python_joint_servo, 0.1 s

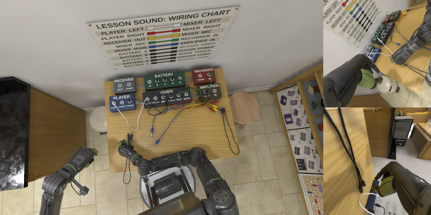R joints 31 8 -73 103 -18 -65 -4, 446 101 880, 75 -22 -62, 32 95 5, 5, tips 15 32 124, 16 61 125, 7 44 74, -10 40 66, -22 39 60. L joints 46 61 -26 120 86 -84 -4, 417 239 1074, -1 1 -100, -64 77 1, 6, tips 15 -32 124, 15 -62 125, 7 -44 74, -10 -41 66, -21 -39 60. Torso joints 467. Base. Camera 339 -86 1965, 20 -8 -98, -38 -92 0
right.servo_j([0.542, 0.135, -1.281, 1.804, -0.312, -1.139, -0.068])
right.gripper.move(0.005)
right.move_thumb(0.015, 0.032, 0.124)
right.move_index(0.016, 0.061, 0.125)
right.move_middle(0.007, 0.044, 0.074)
right.move_ring(-0.010, 0.040, 0.066)
right.move_little(-0.022, 0.039, 0.060)
left.servo_j([0.806, 1.064, -0.448, 2.091, 1.503, -1.465, -0.073])
left.gripper.move(0.006)
left.move_thumb(0.015, -0.032, 0.124)
left.move_index(0.015, -0.062, 0.125)
left.move_middle(0.007, -0.044, 0.074)
left.move_ring(-0.010, -0.041, 0.066)
left.move_little(-0.021, -0.039, 0.060)
torso.move(0.467)
base.move(0.000, 0.000, 0.000)

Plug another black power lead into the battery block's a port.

right.servo_j([0.541, 0.141, -1.282, 1.801, -0.307, -1.124, -0.070])
right.gripper.move(0.006)
right.move_thumb(0.016, 0.032, 0.124)
right.move_index(0.016, 0.062, 0.126)
right.move_little(-0.021, 0.039, 0.060)
left.gripper.move(0.007)
left.move_index(0.015, -0.062, 0.126)
left.move_middle(0.006, -0.044, 0.074)
